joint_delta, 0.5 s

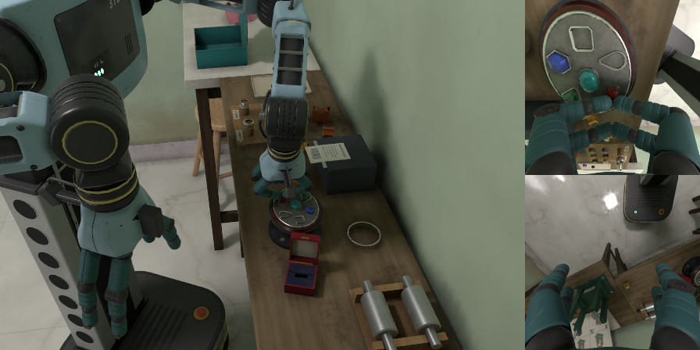R joints 6 105 1 128 -74 87 127, 353 -343 263, 0 0 -100, 0 100 0, 112, tips 19 -66 131, 19 66 131, -19 66 131, -19 -66 131. L joints 83 16 -106 90 -94 86 -78, 412 58 72, -11 22 -97, -90 -44 0, 1, tips 19 9 109, 19 -9 109, -19 -6 107, -19 6 107. Torso joints 754. Base. Camera 620 -629 717, -26 72 -64, 95 32 -1

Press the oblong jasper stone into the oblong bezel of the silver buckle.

R489502509496501498498500 L487494492485491489495499t500495497i500510492m500505496r500495496 B500500500
